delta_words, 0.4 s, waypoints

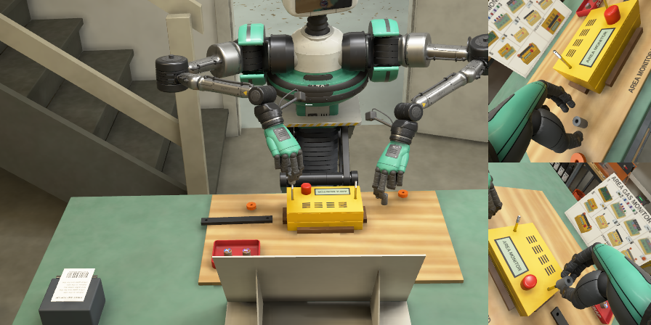R 67 995 1539, 3 100 -2, 45 -3 -89, 8, tips 14 33 124, 24 57 125, 6 57 126, -10 43 56, -22 42 51. L 325 1091 1586, 0 100 -1, 53 0 85, 42, tips 15 -18 124, 23 -75 126, 6 -75 125, -10 -40 66, -21 -39 60. Base. Camera 1151, -3 53 85, 100 6 0

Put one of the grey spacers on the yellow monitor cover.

R down 19 close 8t500513496i499493498m500493497r500500500l501499500 L down 10 close 10t500494500i500506500m500504500r500500501l501500500 B500500500
